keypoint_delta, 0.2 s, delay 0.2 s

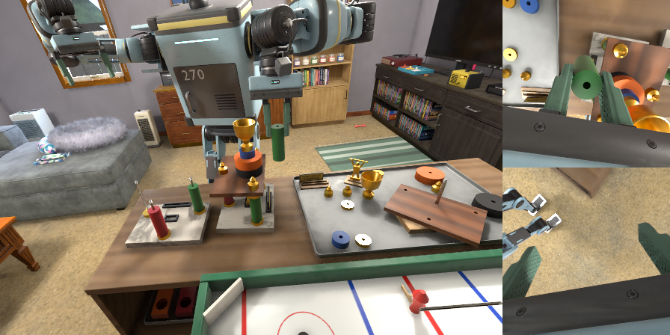R -518 101 800, 19 97 -18, -66 -1 -75, 110. L 40 220 516, -2 98 -20, -99 0 13, 29. Base. Camera 1301, -5 52 85, 100 10 0

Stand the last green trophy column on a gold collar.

R500500501500499499500499499 L405484478496500507484500493 B500500500
